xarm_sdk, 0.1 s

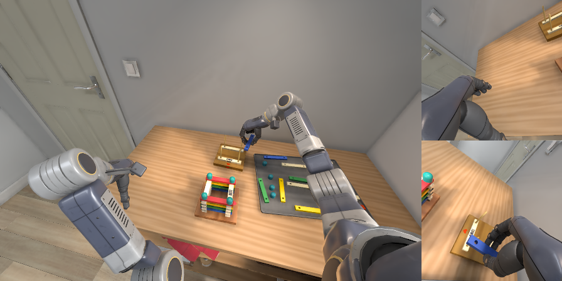R 619 -328 152, -1 0 -100, 63 77 -1, 13, tips 15 32 124, 24 60 124, 6 60 125, -10 43 56, -22 41 51. L 456 143 204, 0 0 -100, -99 12 0, 96, tips 15 12 123, 21 -106 124, 4 -106 125, -13 -107 122, -28 -104 102. Base. Camera 117 -23 626, 75 -19 -64, -24 -97 0
right.set_servo_cartesian([619.2, -328.4, 151.8, -179.6, -0.4, 140.8])
right.set_gripper_position(114)
right.move_thumb(14.6, 32.0, 123.5)
right.move_index(23.8, 60.0, 124.5)
right.move_middle(5.9, 59.7, 124.8)
right.move_ring(-9.8, 43.2, 55.9)
right.move_little(-21.9, 41.4, 50.8)
left.set_servo_cartesian([455.8, 142.6, 203.8, 180.0, 0.2, -96.8])
left.set_gripper_position(850)
left.move_thumb(15.1, 12.0, 123.1)
left.move_index(21.1, -105.7, 124.2)
left.move_middle(4.0, -106.2, 125.3)
left.move_ring(-12.5, -106.9, 121.5)
left.move_little(-28.1, -104.4, 102.2)
base.move(0.0, 0.0, 0.0)

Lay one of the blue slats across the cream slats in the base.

right.set_servo_cartesian([642.7, -312.2, 151.6, -179.8, -0.1, 147.3])
right.set_gripper_position(0)
right.move_thumb(15.2, 49.1, 117.6)
right.move_index(22.5, 52.1, 121.7)
right.move_middle(5.2, 50.6, 120.8)
right.move_ring(-10.0, 42.6, 55.7)
right.move_little(-21.6, 41.4, 50.7)
left.set_servo_cartesian([456.0, 142.7, 203.6, 180.0, 0.2, -96.8])
base.move(-0.1, -0.2, 0.0)
